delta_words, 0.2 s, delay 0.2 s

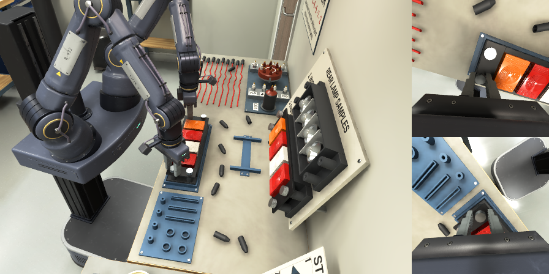R -90 704 623, 0 100 0, -73 0 69, 31. L -47 702 906, 1 100 0, 9 0 -100, 21. Base. Camera 773, 1 67 74, 100 -2 0

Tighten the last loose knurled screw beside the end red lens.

R up 1 near 1 ccw 51 L down 1 ccw 51 open 13 B500500500
